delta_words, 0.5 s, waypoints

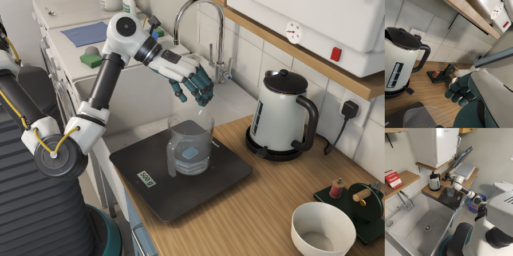R 7 468 735, 31 95 -1, 89 -30 -36, 49, tips 15 15 124, 21 79 126, 4 79 125, -13 78 122, -27 81 110. Camera 1605, 0 61 79, 100 0 0

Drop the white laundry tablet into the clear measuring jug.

R up 75 away 1 tipnear 1 tipright 9 open 1t500499500i500501500m500500500r500500500l500500500
